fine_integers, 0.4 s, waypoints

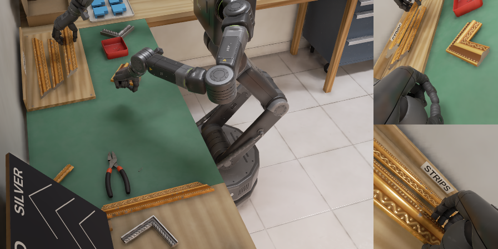R 625 -201 110, 0 -13 -99, 100 4 0, 40, tips 15 17 125, 21 72 125, 4 71 125, -13 67 122, -28 68 109. L 431 173 72, 0 0 -100, -58 82 0, 0, tips 17 -40 106, 20 -52 107, 7 -44 68, -10 -41 61, -21 -41 55. Base. Camera 604 1476 1109, -22 -70 -69, -95 30 0
62507,-20078,10992,21122,21964,-1347,3963,1482,1702,12459,2091,7192,12518,389,7138,12522,-1254,6724,12216,-2766,6817,10923,43072,17290,7231,-9507,29916,-55,0,1700,-3994,10577,2008,-5165,10715,683,-4427,6754,-1011,-4102,6054,-2142,-4056,5466,0,0,0

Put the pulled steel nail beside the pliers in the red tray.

62865,-20301,7568,21040,22063,-1341,2464,1674,5801,11064,1983,4856,11754,455,5680,11943,-1256,6503,12199,-2747,6860,10920,43063,17109,7267,-9501,29919,-52,23,1728,-4189,10516,1939,-4997,10632,686,-4427,6733,-1029,-4143,6022,-2161,-4072,5388,-9,-33,-1
